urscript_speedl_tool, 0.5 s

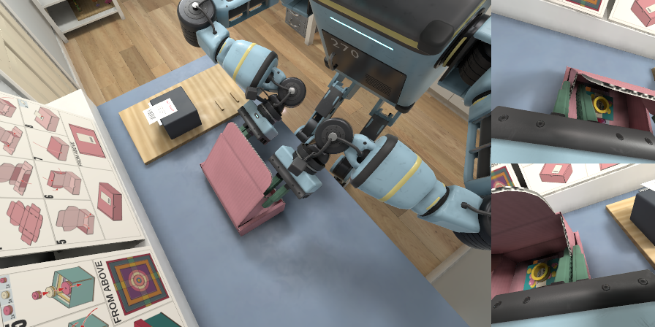R -78 588 368, -79 43 -44, -47 4 88, 2. L 11 566 205, -67 62 -41, -54 -3 84, 12. Camera 687, -5 88 47, 100 6 0

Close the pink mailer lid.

speedl(in_tool([0.000, 0.001, 0.000, 0.00, 0.00, 0.00]), a=5) # right
rq_move(255) # right
speedl(in_tool([0.011, -0.052, -0.113, -0.20, -0.23, 0.39]), a=5) # left
rq_move(152) # left
